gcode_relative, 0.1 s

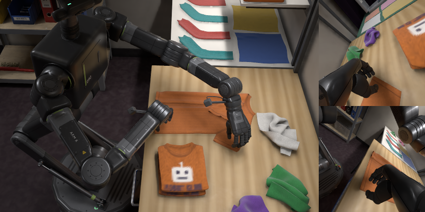R 366 -17 850, 0 0 -100, -20 98 0, 27, tips 15 26 124, 21 68 125, 4 68 125, -12 69 121, -27 71 109. L 669 7 845, -1 0 -100, -65 76 0, 28, tips 15 -25 125, 21 -68 125, 4 -68 125, -12 -69 122, -28 -71 109. Base. Camera 695 -923 2009, -23 64 -74, 94 34 0

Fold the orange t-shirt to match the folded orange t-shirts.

T1 G91 G1 X-0.1 Y1.6 Z-6.8 A0.0 B0.1 C0.5 S27.5
T2 G91 G1 X2.0 Y-0.1 Z-5.8 A0.0 B0.0 C0.0 S27.5
